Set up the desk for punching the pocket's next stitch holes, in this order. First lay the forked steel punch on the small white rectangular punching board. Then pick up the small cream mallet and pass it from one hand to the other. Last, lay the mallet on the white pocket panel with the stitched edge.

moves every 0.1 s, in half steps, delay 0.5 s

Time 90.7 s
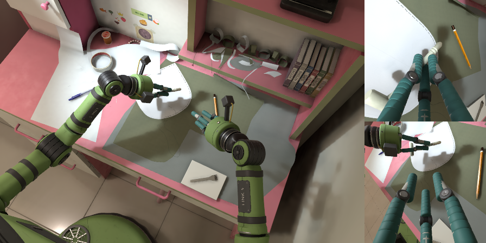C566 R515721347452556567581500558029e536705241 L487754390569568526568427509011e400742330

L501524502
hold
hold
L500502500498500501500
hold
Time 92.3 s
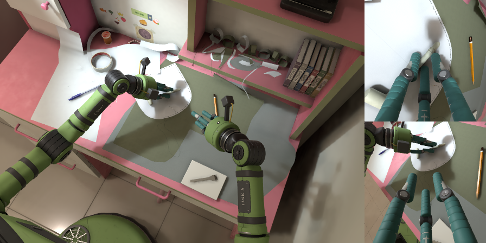C566 R515721347452556567581500558029e536705241 L487763393566571525567429524021e402739330

L409418466
L417432469
L432448474
L457468484
L479484492
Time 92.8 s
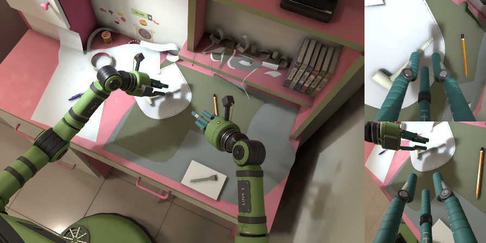C566 R515721347452556567581500558029e536705241 L480751390566571525567430525022e396741333

hold
hold
hold
hold
hold
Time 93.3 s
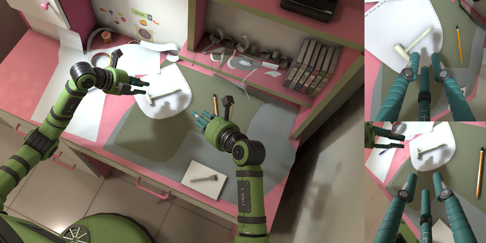C566 R515721347452556567581500558029e536705241 L467741385566571525567430525022e388744335

L500500500
Le507502496
hold
hold
hold
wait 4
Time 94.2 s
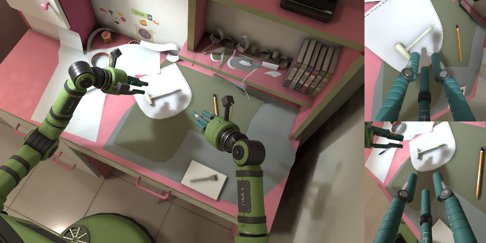C566 R515721347452556567581500558029e536705241 L467741385566571524567430525022e389744334

hold
hold
hold
hold
hold
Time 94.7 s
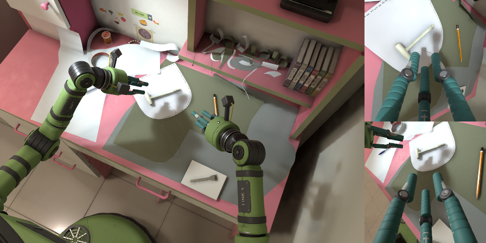C566 R515721347452556567581500558029e536705241 L467741385566571524567430525022e389744334

hold
hold
hold
hold
hold
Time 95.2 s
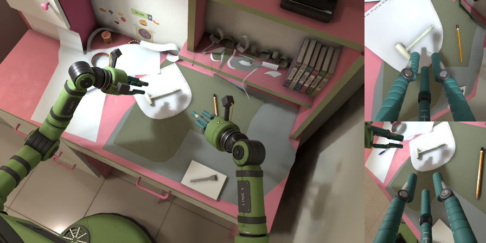C566 R515721347452556567581500558029e536705241 L467741385566571524567430525022e389744334

done
